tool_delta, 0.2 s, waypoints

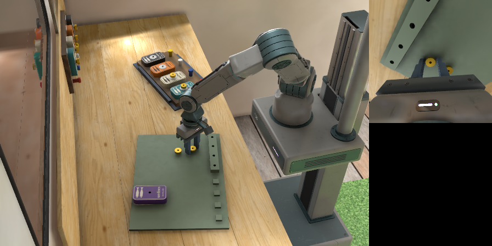R 18 1153 1170, 0 100 -1, -72 0 -69, 33. Base. Camera 1174, -1 66 75, 100 1 0

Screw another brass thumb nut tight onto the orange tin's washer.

R500500500500500500496 B500500500
